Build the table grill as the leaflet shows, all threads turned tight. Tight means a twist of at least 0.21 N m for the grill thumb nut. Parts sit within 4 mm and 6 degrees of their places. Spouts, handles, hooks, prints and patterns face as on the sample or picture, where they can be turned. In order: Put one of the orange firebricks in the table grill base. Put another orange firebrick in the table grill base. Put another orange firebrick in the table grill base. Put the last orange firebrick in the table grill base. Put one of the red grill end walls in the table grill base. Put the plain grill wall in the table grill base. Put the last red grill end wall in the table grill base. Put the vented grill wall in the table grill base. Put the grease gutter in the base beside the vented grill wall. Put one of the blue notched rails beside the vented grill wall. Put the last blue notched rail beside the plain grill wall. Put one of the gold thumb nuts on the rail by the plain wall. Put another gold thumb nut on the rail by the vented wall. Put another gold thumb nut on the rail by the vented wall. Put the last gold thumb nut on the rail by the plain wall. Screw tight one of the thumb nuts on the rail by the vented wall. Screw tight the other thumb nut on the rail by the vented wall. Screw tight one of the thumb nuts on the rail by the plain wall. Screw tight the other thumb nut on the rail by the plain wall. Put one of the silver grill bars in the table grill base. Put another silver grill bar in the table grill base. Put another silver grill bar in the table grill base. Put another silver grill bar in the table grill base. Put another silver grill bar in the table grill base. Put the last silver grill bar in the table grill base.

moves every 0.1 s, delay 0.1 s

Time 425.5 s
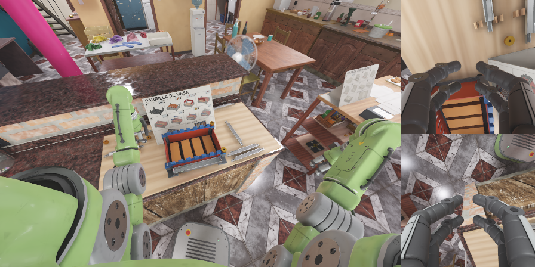C552 R632638314500600500400500491014t518485647i518515647m482515647r482485647e579597262 L425638357500600500493500600021t519519646i518481646m482481647r482519646e444601287

B490531501
B486542501
B483551501
B481557501
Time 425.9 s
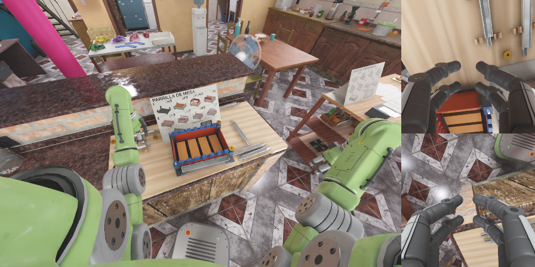C552 R630638313499600500400499491014t518485647i518515647m482515647r482485647e578597262 L423637357499600500492500600021t519519646i518481646m482481647r482519646e445601287

B479560501
L501499499 B479560501
B480559501
B481556501
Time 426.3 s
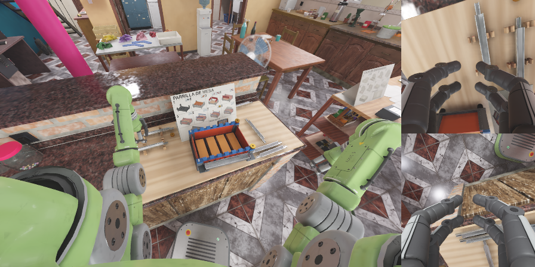C552 R632637314500600500400500491014t518485647i518515647m482515647r482485647e583597263 L425638357500600500493500600021t519519646i518481646m482481647r482519646e449601288

B483550501
B485543501
B489534501
B493522501
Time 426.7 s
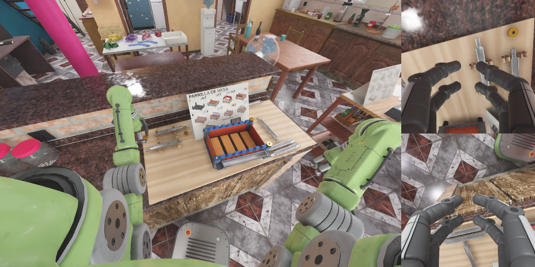C552 R633637314500600500400500491014t518485647i518515647m482515647r482485647e582597263 L425638357500600500493500600021t519519646i518481646m482481647r482519646e448601288

B497510500
hold
hold
hold
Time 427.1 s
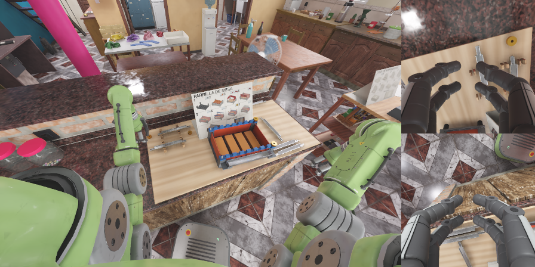C552 R633638314500600500400500491014t518485647i518515647m482515647r482485647e580597263 L426638358500600500493500600021t519519646i518481646m482481647r482519646e446600287

hold
hold
hold
hold
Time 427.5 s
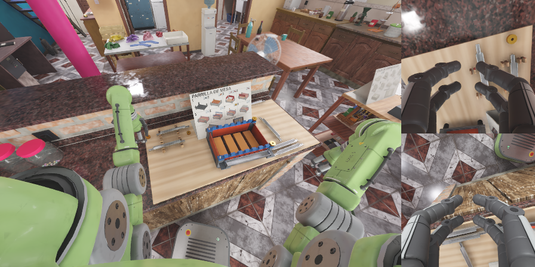C552 R632638314500600500400500491014t518485647i518515647m482515647r482485647e578597262 L425637357500600500493500600021t519519646i518481646m482481647r482519646e444601287

hold
hold
hold
hold
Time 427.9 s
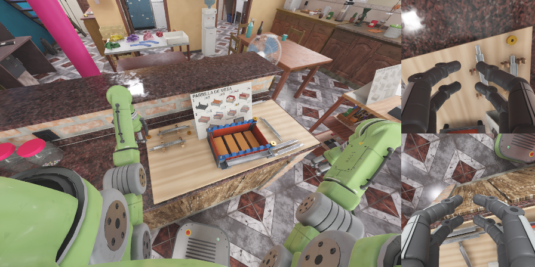C552 R632638314500600500400500491014t518485647i518515647m482515647r482485647e579597262 L425638357500600500493500600021t519519646i518481646m482481647r482519646e445601287

hold
hold
hold
hold
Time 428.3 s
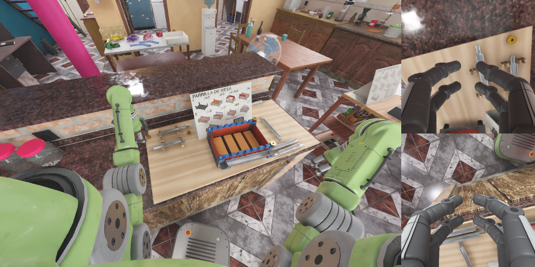C552 R632638314500600500400500491014t518485647i518515647m482515647r482485647e579597262 L425637357500600500493500600021t519519646i518481646m482481647r482519646e445601287

L496505505
L492512513
L488522523e492509520
L486530531
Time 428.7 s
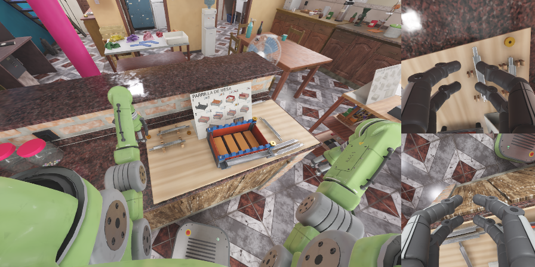C551 R632638314500600500400500491014t518485647i518515647m482515647r482485647e579597263 L423641361500600500493500600021t519519646i518481646m482481647r482519646e443602290

L485535537
L484537539
L484538539
L485537537502499501500
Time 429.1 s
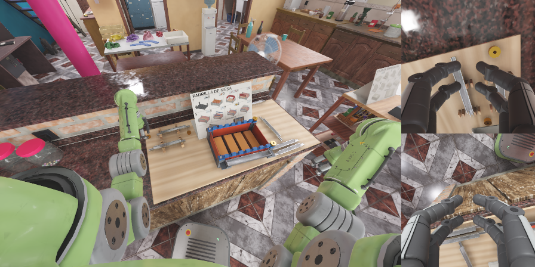C552 R632637314500600500400500491014t518485647i518515647m482515647r482485647e579597262 L417655376501600498493502600021t519519646i518481646m482481647r482519646e439606303

L487532532
L490527525
L494517516
L497509508
